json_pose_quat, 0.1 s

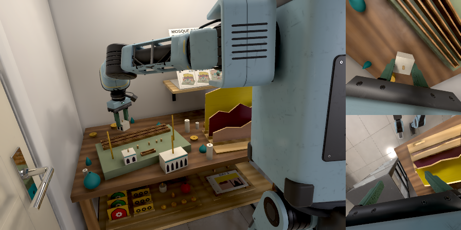R 341 -132 279, 0 0 -100, 0 100 0, 110. L 447 632 71, 0 1 -100, -80 60 0, 43. Base. Camera -487 414 513, 91 -3 -41, -6 -100 -5
{"right": {"position": [0.341, -0.132, 0.279], "rotation": [0.000, 0.000, -1.000, 0.000], "gripper": 0.110}, "left": {"position": [0.447, 0.632, 0.071], "rotation": [0.003, -0.446, 0.895, 0.004], "gripper": 0.043}, "base": [0.000, 0.000, 0.000]}

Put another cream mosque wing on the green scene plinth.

{"left": {"position": [0.424, 0.608, 0.095], "rotation": [-0.001, -0.504, 0.864, 0.002], "gripper": 0.033}}
